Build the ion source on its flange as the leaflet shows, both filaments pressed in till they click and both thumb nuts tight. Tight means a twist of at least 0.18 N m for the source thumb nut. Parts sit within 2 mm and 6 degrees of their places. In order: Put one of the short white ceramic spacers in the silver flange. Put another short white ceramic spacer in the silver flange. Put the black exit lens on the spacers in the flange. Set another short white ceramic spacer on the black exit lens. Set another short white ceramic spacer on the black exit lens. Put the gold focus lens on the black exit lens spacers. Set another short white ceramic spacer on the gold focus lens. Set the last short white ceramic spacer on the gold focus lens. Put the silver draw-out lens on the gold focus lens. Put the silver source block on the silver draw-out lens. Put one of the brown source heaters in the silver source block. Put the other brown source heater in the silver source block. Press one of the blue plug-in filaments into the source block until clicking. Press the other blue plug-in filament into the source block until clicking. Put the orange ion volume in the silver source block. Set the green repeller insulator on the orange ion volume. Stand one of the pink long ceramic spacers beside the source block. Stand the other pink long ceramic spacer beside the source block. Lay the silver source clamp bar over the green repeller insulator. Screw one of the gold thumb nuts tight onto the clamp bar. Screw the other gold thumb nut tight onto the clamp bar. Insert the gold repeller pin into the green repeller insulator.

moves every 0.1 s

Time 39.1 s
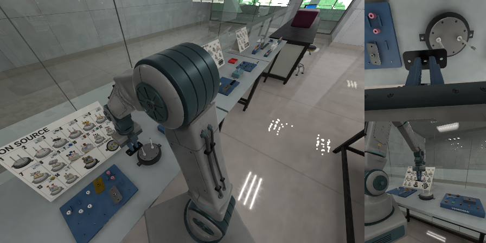C545 R446633341500600500560500580013e500524293

R525501540500502500500
R517505527
R508509514
R502507505
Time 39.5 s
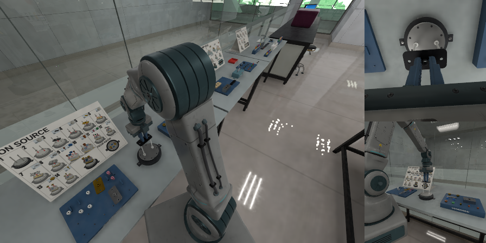C545 R453635353500600500561501579013e499525298

R501503501
hold
hold
R500500500
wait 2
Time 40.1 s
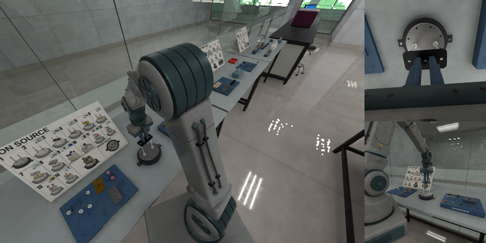C545 R453636353500600500562500579013e499525299

R500502500499500499500
R500504500498501498500
R500505500
R500505500499500499500
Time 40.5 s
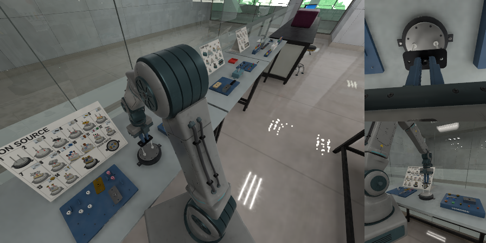C545 R454638353502600498562501578013e497526300

R500505500497500497500e489505504
R499504501494500493500
R499504501493500491500
R499504501494500492500
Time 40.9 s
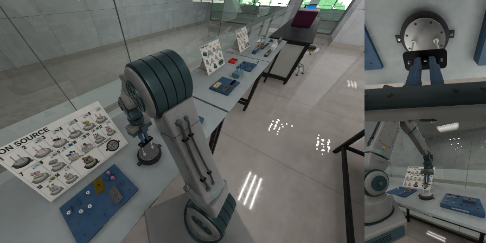C545 R453640353512599490562501578013e492529303

R499505501495500493500
R499505500497500496500
R499505500
hold
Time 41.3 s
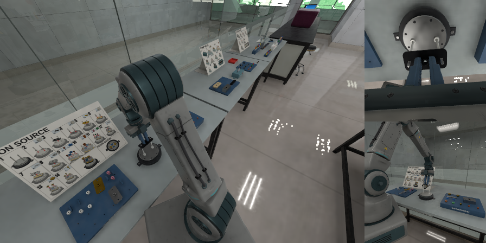C545 R453642353517598486562501578013e487532306

R500501501500500500500
hold
hold
R500506500501500501500
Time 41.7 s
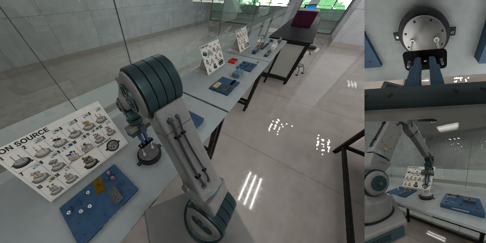C545 R453642353517598486562501578013e487532306

R500512500502500503500
R500522500505500506500
R500530500507500508500
R500532500507500509500
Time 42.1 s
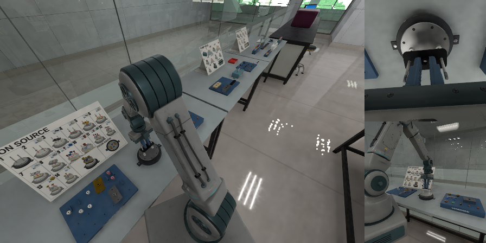C545 R453651353510599492562501578013e487532307

R500529500506500508500
R500519500504500505500
R500511500502500502500
R500505500
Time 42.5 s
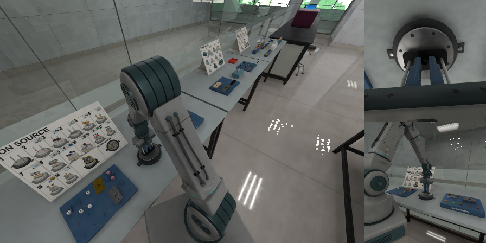C545 R453660353502600498562501578013e486534309

hold
hold
R500501500500500500514
R500501500500500500506
hold
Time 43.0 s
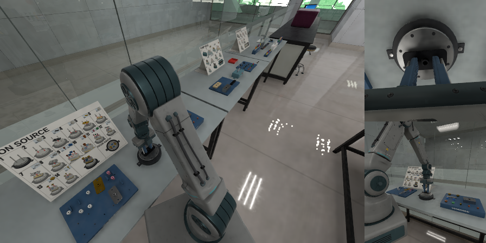C545 R453660353502600498562500578025e486534309

hold
hold
hold
R501496500
R501490500
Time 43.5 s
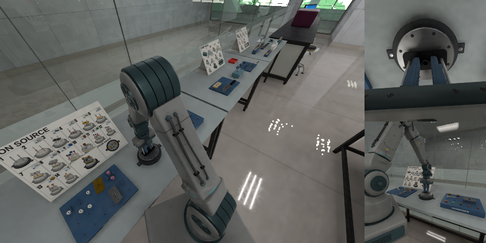C545 R453660353502600498562501578019e486533309

R500479500
R500467500
R500456499
R499449498
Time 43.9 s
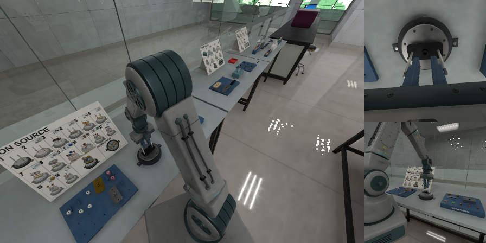C545 R453647353502600498562501578019e493529303

R491454490
R479469476498500498500
R469486464497500496500
R464498460496500495500
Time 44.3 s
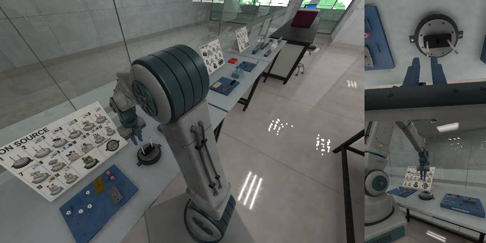C545 R447633346503600496562501578019e496525296

R463506459496500495507
R463510460495500495500
R463513460495500495500
R463515461495500495500
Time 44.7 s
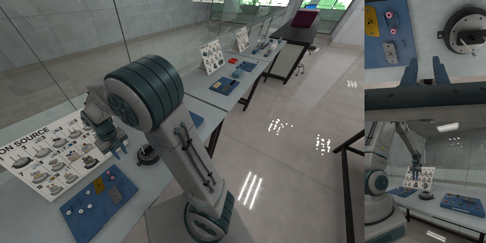C545 R432635329511599491562500578026e486529295

R463516461495499495500
R464516461496500495500e465519495
R464516461496500495500e464521493
R464515461496500495500
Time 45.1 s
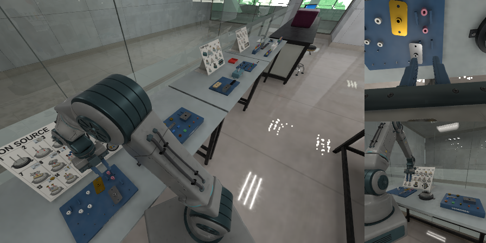C545 R415643310520597484562500579026e471537293

R463516462495500495500
R463516462495500495500
R468519464496500495500
R477523468497500497500
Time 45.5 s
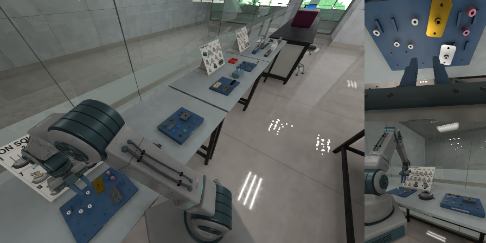C545 R401650294528593478562500579026e457548291

R488523477498500499500
R497519487
R502512495
R502505499500500500500
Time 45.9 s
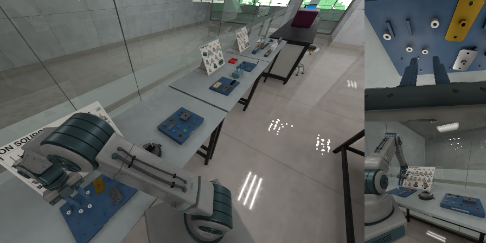C545 R398658287530593477562500579026e452554289

hold
hold
hold
hold
R502505499500500500496
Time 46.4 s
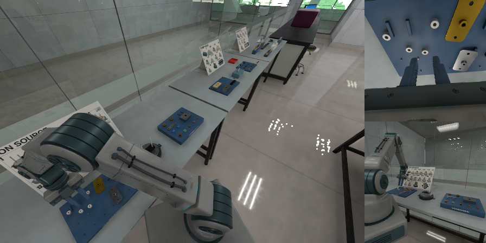C545 R398658288530593477562500579023e452554289

R503512497
R505519495
R507522494
R507519495
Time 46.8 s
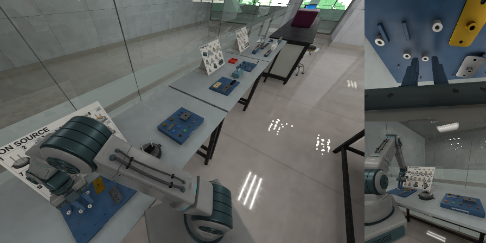C545 R400665286530593477562500579022e450556289

R504513497
R502506499
hold
hold
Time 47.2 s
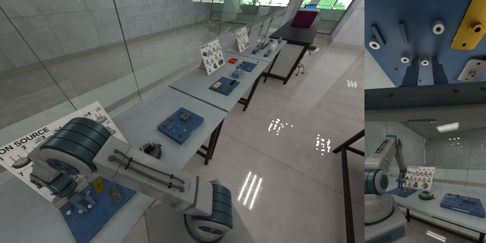C545 R401669285530593477562500579022e449557289

R500500500500500500486
hold
hold
hold
R500500500500500500495
R500500500500500500504
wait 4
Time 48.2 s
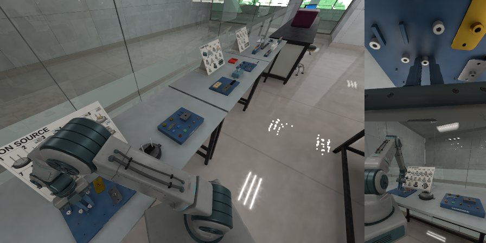C545 R401669285530593477562500579013e449557289

R501493500
R501485501
R504473504
R508465510
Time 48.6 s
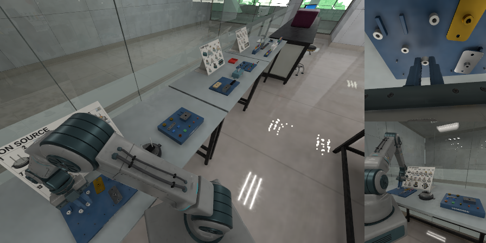C545 R402661286530593477561500579013e452553289

R518466523
R527473535
R532479541
R533481542
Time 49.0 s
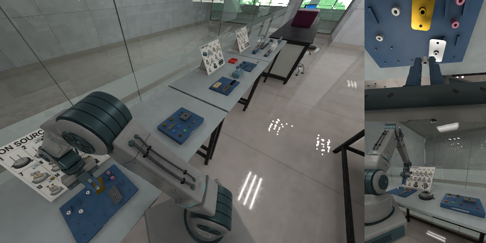C545 R413650301529593477562500579013e462544293

R534482541
R533482542
R533482542
R533482542e520489507
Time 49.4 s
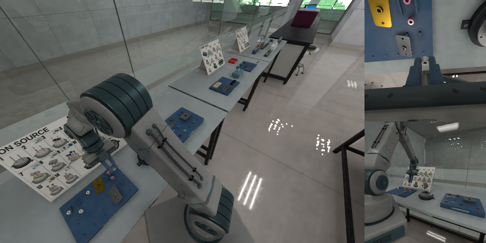C545 R425643316529593476562501579013e472538299

R534482542
R534483542
R534485543
R534488543
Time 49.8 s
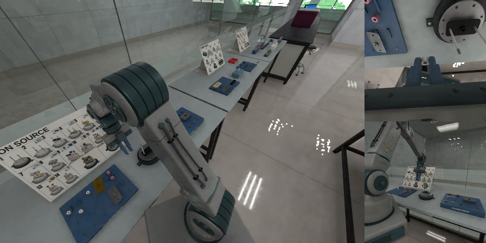C545 R439636334529593476562501579013e480534303

R535492543
R535496542
R533499540
R529501535
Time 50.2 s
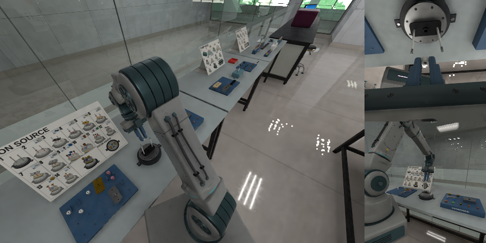C545 R455634354529593476562501579013e485534309

R520505523
R510508511
R503508504
hold
